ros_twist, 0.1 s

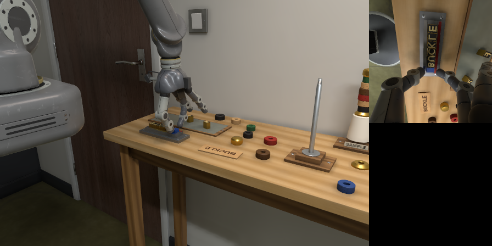R 522 74 51, 6 1 -100, 99 13 6, 27, tips 0 -26 176, 30 120 161, 0 24 178, -30 124 157. Camera -72 -559 348, 67 67 -32, 70 -71 -2

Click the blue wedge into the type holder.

twist: {linear: {x: -0.002, y: 0.000, z: -0.017}, angular: {x: 0.00, y: 0.00, z: 0.00}}
gripper: {position: 0.016}
thumb: {thumb_x: 0.000, thumb_y: 0.031, thumb_z: 0.000}
index: {index_x: 0.000, index_y: 0.007, index_z: -0.013}
middle: {middle_x: 0.000, middle_y: -0.026, middle_z: 0.000}
ring: {ring_x: 0.000, ring_y: 0.000, ring_z: 0.000}
